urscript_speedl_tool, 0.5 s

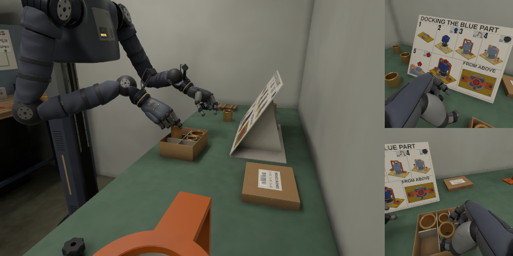R -64 284 830, 47 79 39, 64 0 -77, 21, tips 15 23 124, 15 71 125, 6 46 62, -10 43 56, -22 42 51. L 68 272 950, 22 74 -63, -95 1 -33, 23, tips 16 -20 124, 15 -73 125, 6 -44 74, -10 -40 66, -22 -39 60. Base. Camera 385, 0 34 94, 100 1 0

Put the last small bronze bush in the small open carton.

speedl(in_tool([-0.017, -0.001, 0.020, 0.00, 0.00, 0.00]), a=5) # right
rq_move(241) # right
set_thumb([0.000, 0.000, 0.000]) # right
set_index([0.000, 0.000, 0.000]) # right
set_middle([0.000, 0.000, 0.000]) # right
set_ring([0.000, 0.000, 0.000]) # right
set_little([0.000, 0.000, 0.000]) # right
speedl(in_tool([0.000, 0.000, 0.000, 0.00, 0.00, 0.00]), a=5) # left
rq_move(194) # left
set_thumb([0.000, 0.000, 0.000]) # left
set_index([0.000, 0.000, 0.000]) # left
set_middle([0.000, 0.000, 0.000]) # left
set_ring([0.000, 0.000, 0.000]) # left
set_little([0.000, 0.000, 0.000]) # left
set_base([0.000, 0.000, 0.000])
